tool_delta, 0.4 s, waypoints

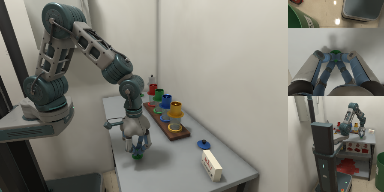R -43 432 484, 1 100 0, 45 0 89, 8, tips 0 -13 157, 12 0 157, 0 14 157, -14 0 157. Camera 486, -1 39 92, 100 3 0

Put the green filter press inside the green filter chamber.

R519626427500501500492t500509496i485500492m500485492r515500492
